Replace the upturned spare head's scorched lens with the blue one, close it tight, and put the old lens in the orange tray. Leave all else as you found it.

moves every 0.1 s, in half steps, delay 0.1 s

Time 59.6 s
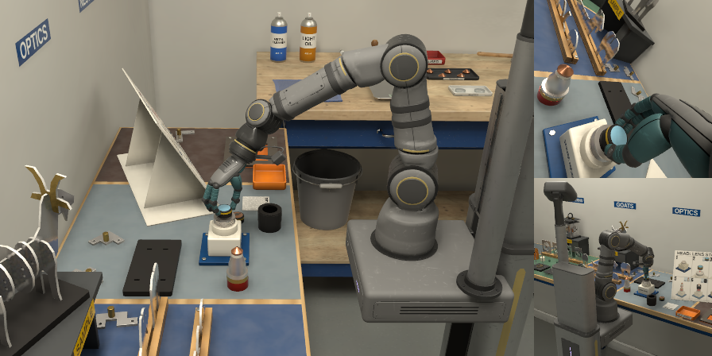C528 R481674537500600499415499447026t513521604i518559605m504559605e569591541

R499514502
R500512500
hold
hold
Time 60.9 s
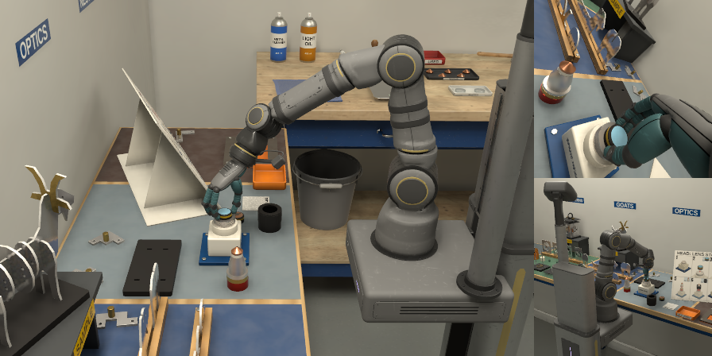C528 R481677537500600498415499447032t513518604i518562606m504562605e568591541

Ri500506500m500505500
Ri500503500
hold
hold
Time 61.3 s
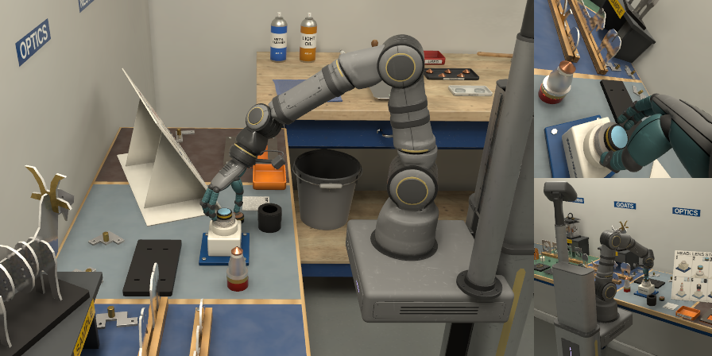C528 R481677537500600498415499447045t513510604i518569606m504568605e568591541

R499496502
R500474500497502497500
R501450496490508493500t500497500i500502500m500503500
R507442477475518486500t500492500i500508500m500508500
R515454454459530478500
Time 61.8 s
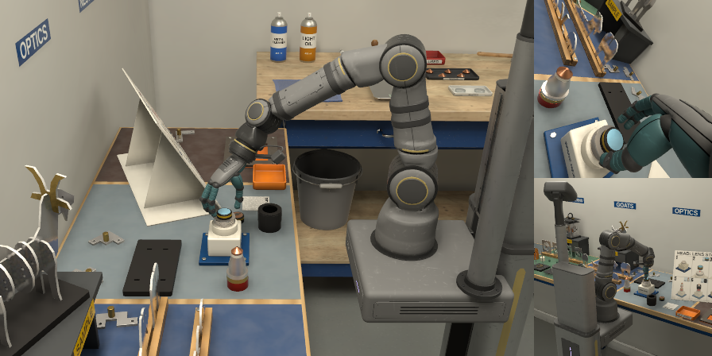C528 R481673537502600496414499449048t513509604i518570606m504570605e569591541

R522496430438542470500
R527538414426550468500
R523564421433546472500
R518570437449534482500
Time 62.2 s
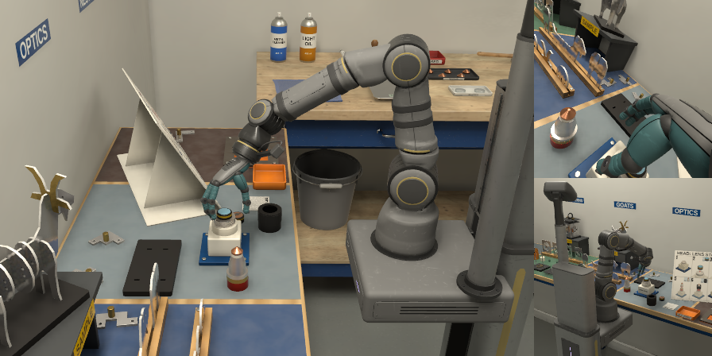C528 R485673524511591460404499471061t513503604i518577606m504576605e570591541

R510552461471520491500
R506532481487510496500
hold
R501504498498502499500
